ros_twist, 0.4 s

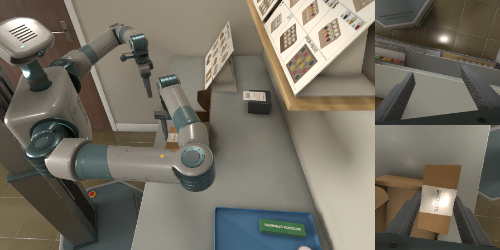R 467 -105 123, -1 -1 -100, -91 41 1, 57. L 420 259 137, 0 0 -100, -1 100 0, 85. Base. Camera 352 -789 845, 18 70 -69, 95 -29 -5

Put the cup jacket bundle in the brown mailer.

right_twist: {linear: {x: 0.146, y: 0.172, z: -0.012}, angular: {x: 0.00, y: 0.00, z: 0.00}}
right_gripper: {position: 0.047}
left_twist: {linear: {x: 0.000, y: 0.001, z: 0.000}, angular: {x: 0.00, y: 0.00, z: 0.00}}
left_gripper: {position: 0.085}
cmd_vel: {linear: {x: 0.000, y: 0.000}, angular: {z: 0.000}}
